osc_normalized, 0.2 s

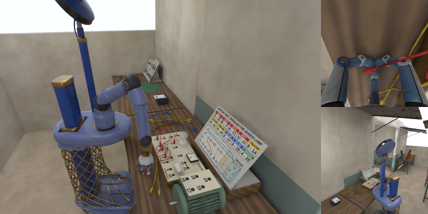R 362 -225 -3, 0 0 -100, 99 -17 0, 2, tips 0 -10 130, 7 4 130, -7 4 130. Base. Camera 472 -1036 909, -3 88 -48, 100 3 1

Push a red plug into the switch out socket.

[0.001, 0.000, 0.042, 0.000, 0.000, 0.000, 1.00, 0.000, 0.031, -0.016, -0.032, -0.017, -0.028, 0.035, -0.019, -0.023, 0.000, 0.000, 0.000]
